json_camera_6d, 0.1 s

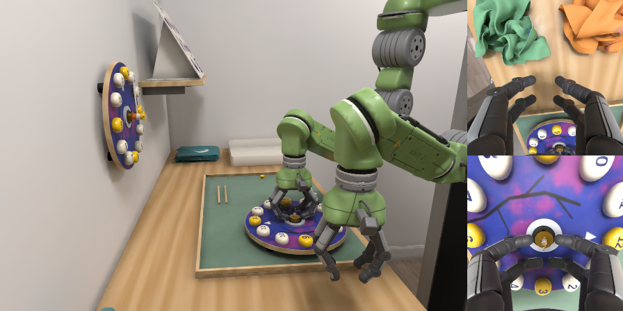R 163 170 875, 2 96 29, -99 5 -10, 29, tips 19 -24 132, 18 21 132, -18 11 127, -18 -11 128. L 192 189 534, 2 96 29, -99 -1 12, 29, tips 19 23 147, 18 -23 146, -18 -23 146, -18 22 146. Base. Camera 463, -2 -96 -29
{"right": {"position": [0.163, 0.170, 0.875], "rotation": [0.113, 0.283, -0.953, -0.993, 0.052, -0.103], "gripper": 0.029, "thumb": [0.019, -0.024, 0.132], "index": [0.018, 0.021, 0.132], "middle": [-0.018, 0.011, 0.127], "ring": [-0.018, -0.011, 0.128]}, "left": {"position": [0.192, 0.189, 0.534], "rotation": [-0.118, 0.294, -0.949, -0.993, -0.013, 0.119], "gripper": 0.029, "thumb": [0.019, 0.023, 0.147], "index": [0.018, -0.023, 0.146], "middle": [-0.018, -0.023, 0.146], "ring": [-0.018, 0.022, 0.146]}, "base": [0.000, 0.000, 0.000]}

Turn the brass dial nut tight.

{"right": {"position": [0.155, 0.170, 0.873], "rotation": [0.485, 0.241, -0.841, -0.874, 0.159, -0.459], "gripper": 0.037, "thumb": [0.018, -0.027, 0.131], "index": [0.018, 0.026, 0.130], "middle": [-0.018, 0.021, 0.129], "ring": [-0.018, -0.021, 0.130]}, "left": {"position": [0.192, 0.189, 0.535], "rotation": [-0.118, 0.295, -0.948, -0.993, -0.012, 0.120], "gripper": 0.029, "thumb": [0.019, 0.022, 0.146], "index": [0.018, -0.023, 0.147], "middle": [-0.018, -0.023, 0.147], "ring": [-0.018, 0.022, 0.146]}, "base": [0.000, 0.000, 0.000]}
